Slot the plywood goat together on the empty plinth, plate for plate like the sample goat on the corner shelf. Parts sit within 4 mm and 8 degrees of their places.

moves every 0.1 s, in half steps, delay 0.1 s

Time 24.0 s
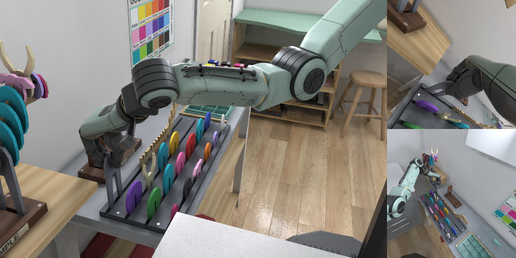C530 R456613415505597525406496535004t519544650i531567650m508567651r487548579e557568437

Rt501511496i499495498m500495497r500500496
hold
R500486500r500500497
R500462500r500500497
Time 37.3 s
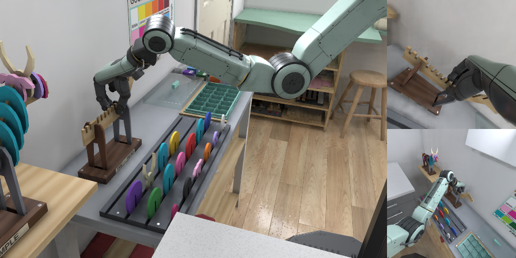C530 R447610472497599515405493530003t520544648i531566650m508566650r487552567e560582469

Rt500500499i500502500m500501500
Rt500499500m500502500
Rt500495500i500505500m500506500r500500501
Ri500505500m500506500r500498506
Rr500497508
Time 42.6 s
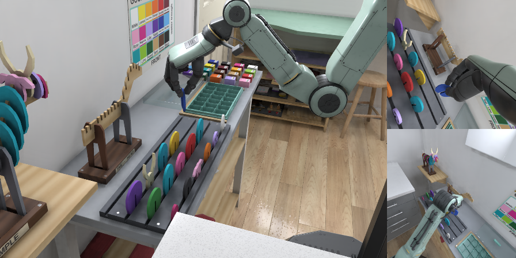C530 R492601489492598520403496478001t520544648i531564650m508565650r487550568e593600480

R443472457499464502500
R442472455497464501500
R442474455497462501500
R441476456500462500500
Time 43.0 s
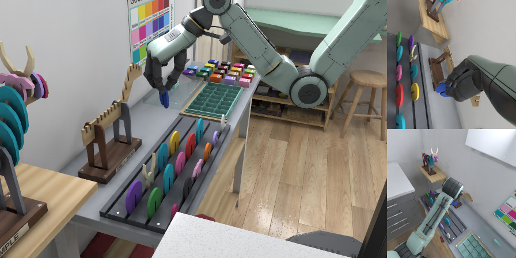C530 R479595479486598516413496451001t520544648i531564650m508565650r487552567e579594481

R442478455500464500500
R442478455497464501500
R442480455497462501500
R440482456497462501500
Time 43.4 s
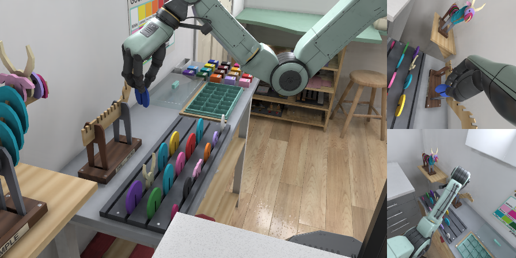C530 R467590470483598512428496431001t520544648i531564650m508565650r487552567e565585481

R440482456499464502500
R441484454499464502500
R441488454499466502500
R441490456499470502500
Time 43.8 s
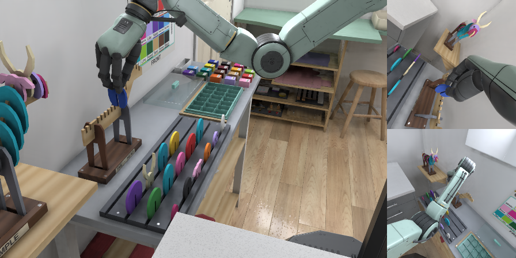C530 R452586458480598506454496411001t520544648i531564650m508565650r487552567e550573480

R449498460497474501500
R466516474497484501500
R483530489
R495522497
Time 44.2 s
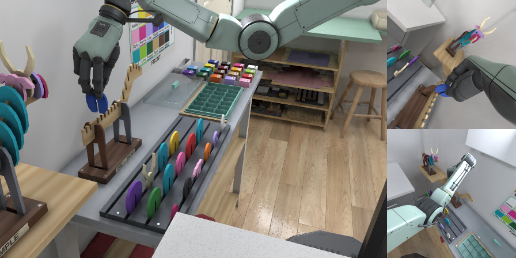C530 R442588450480598502469495405001t520544648i531564650m508565650r487552567e540560478

R500508500
hold
hold
R500502500496502503500
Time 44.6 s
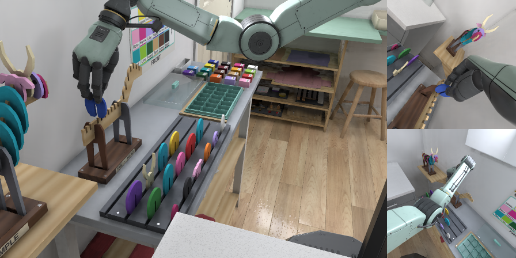C530 R442589450479598502469495405001t520544648i531564650m508565650r487552567e541560478

R501504498495504506500
R500514500495504504500
R500522500
R500526500
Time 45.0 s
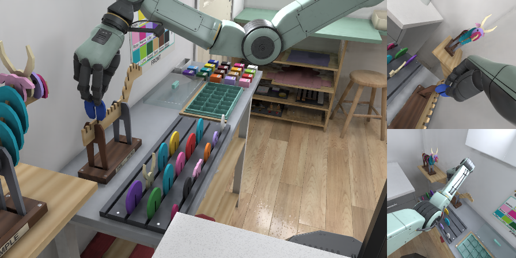C530 R442591450476597499467491406001t520544648i531564650m508565650r487552567e543563478

R500524500
R500512500
hold
hold
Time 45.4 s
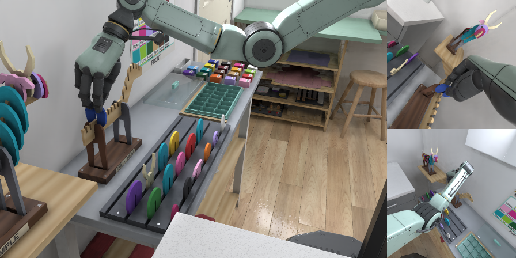C530 R442596450476597499467491406001t520544648i531564650m508565650r487552567e544565478

R500500500
R500502500
R500514500
R500526500
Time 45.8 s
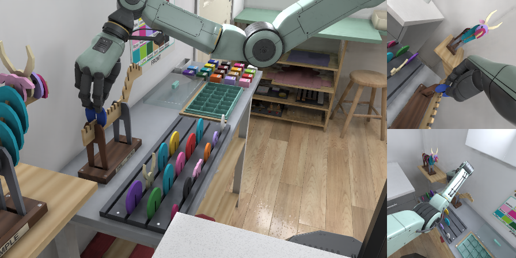C530 R442596450476597499467491406001t520544648i531564650m508565650r487552567e544565478

R500532500
R500528500
R502516501
hold
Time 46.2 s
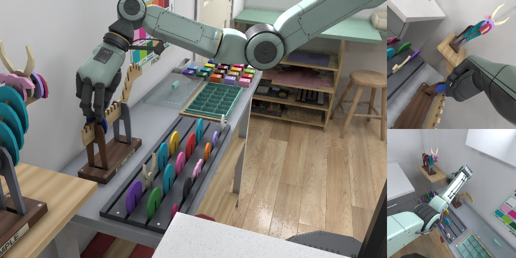C530 R442602450476597499467491406001t520544648i531564650m508565650r487552567e545566478

R500500500
hold
Rt500507498i499497499m499496498
Rt500502500i500499500m500499500
Rt500499500i500501500m500501500
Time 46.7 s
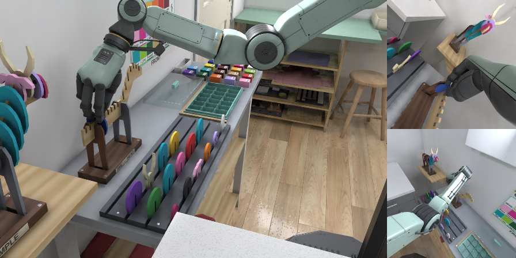C530 R442602450476597499467491406002t520544648i531564650m508565650r487552567e545566478

hold
Rt500499500i500501500m500501500
Rt500499500i500501500m500501500
Rt500497500i500503500m500503500
